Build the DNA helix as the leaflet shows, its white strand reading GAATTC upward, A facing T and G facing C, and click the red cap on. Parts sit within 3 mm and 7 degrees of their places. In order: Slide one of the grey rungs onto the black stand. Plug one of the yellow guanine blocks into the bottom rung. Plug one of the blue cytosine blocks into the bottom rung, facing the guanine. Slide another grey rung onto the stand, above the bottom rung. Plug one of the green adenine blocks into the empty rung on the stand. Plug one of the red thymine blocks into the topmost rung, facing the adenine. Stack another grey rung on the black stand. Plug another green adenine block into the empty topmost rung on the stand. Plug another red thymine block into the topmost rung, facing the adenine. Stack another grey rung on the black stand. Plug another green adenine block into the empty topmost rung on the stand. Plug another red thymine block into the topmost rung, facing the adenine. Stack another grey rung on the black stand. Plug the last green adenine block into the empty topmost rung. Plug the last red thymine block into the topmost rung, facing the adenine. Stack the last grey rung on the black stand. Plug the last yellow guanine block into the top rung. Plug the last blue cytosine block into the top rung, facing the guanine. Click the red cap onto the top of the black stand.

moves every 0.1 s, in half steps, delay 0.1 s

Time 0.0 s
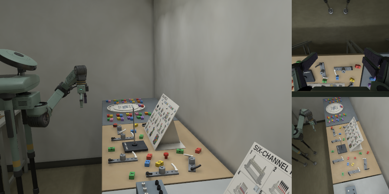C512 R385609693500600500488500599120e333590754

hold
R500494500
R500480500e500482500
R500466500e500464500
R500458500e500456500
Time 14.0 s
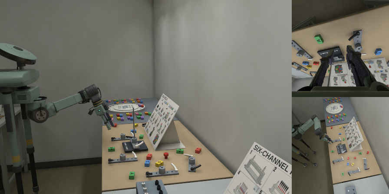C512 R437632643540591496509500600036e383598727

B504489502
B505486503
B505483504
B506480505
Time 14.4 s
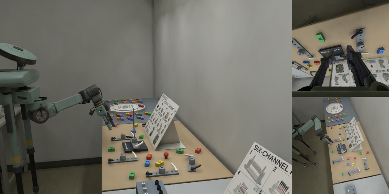C512 R439632639540591497508500600036e385598724

B507478505
B508476505
B509474506
B510472506
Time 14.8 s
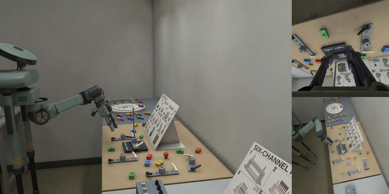C512 R444632633540591497507500600036e388598717

B511469507
B512466507
B512465508
B512464508
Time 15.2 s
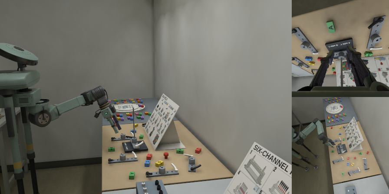C512 R451632624540591498505500600036e394598707

B513462509
B514459509
B514458509
B514458509
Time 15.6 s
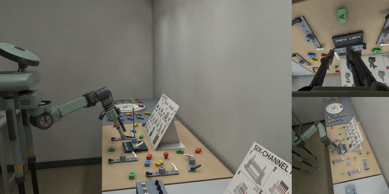C512 R459632614540591499502500600036e400598695

B514458510
B515457510
B515455510
B516455510
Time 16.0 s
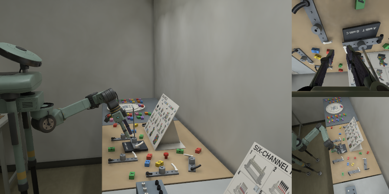C512 R469632602540591500499500600036e408598681

B516454510
B516453510
B515454510
B516454511
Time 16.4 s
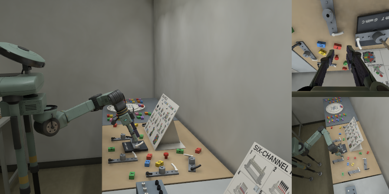C512 R481632589540591502496500600036e417598667

B516455510
B515455510
B514457510
B515457510
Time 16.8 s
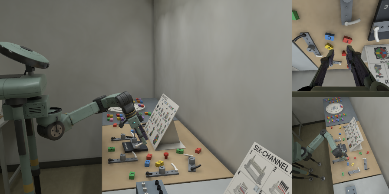C512 R492632578540591503493500600036e426598653

B515458509
B514459509
B513461509
B512463508
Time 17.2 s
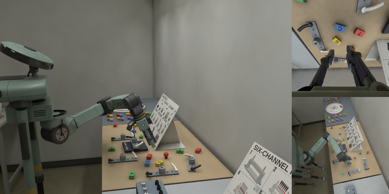C512 R503632567540591504490500600036e435598640

B512465508
B512466508
B511468507
B510470506
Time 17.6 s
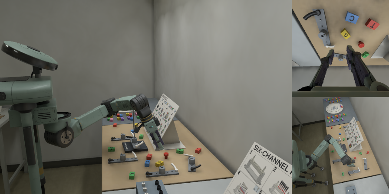C512 R513632558540591505488500599036e442598630

B509473506
B509475506
B508477505
B507479505
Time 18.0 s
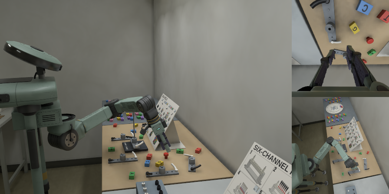C512 R520632552540591506486500599036e448598622

B505482504
B505485503
B504488502
B503491502
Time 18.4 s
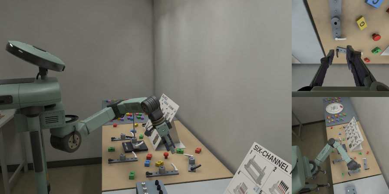C512 R525632547540591506485500599036e453598617

B502494502
B501496501
hold
hold
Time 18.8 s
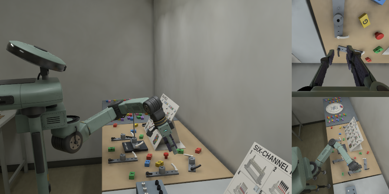C512 R527632546540591506484500599036e454598615

hold
hold
hold
R489496511498488504500
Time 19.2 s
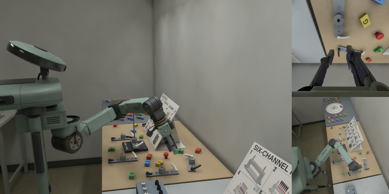C512 R527632546540591506484500599036e454598615

R479494527499474508500
R463510546495454513500
R450530560494440517500e462470518
R445540567492432519500e453472525
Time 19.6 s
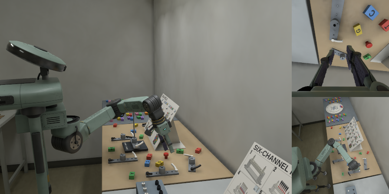C512 R521633552531594513460501592036e452597616

R447540562490436517500e459494525
R463540544491454511500
R477536529495472507500
R489520511496488504500
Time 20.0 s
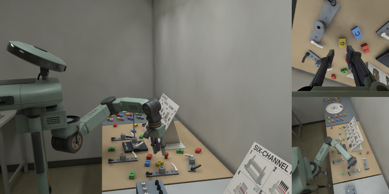C512 R511642564515598516428500569036e443594621

R496506502498496502500
hold
hold
R500520498502500500500
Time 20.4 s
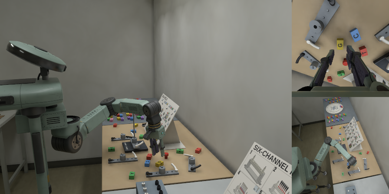C512 R510643565514598515425500566036e442596622

R500538498
R502544500
R502542500
R500536500
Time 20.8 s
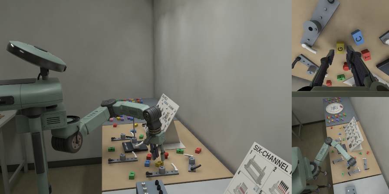C512 R510651565513598516425500566036e443598622

R498526498
R500516500
R500512502
hold
